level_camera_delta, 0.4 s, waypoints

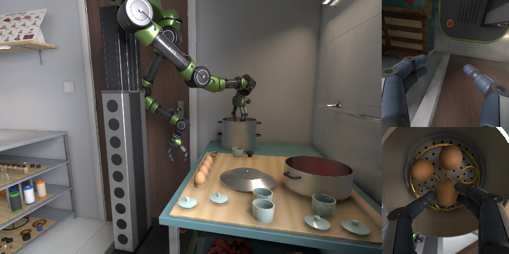R 295 196 1297, 2 100 -3, 48 -4 -88, 33, tips 0 -25 145, 12 24 147, -12 25 147. L -89 452 1331, 14 99 -3, -96 15 23, 64, tips 0 41 145, 12 -40 146, -12 -40 146. Base. Camera 1163, 0 18 98, 100 1 0

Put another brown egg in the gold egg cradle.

R499515498500500500485t500507498i500493498m500492498 L500500500500500500501t500500500i500500500m500500500 B500500500
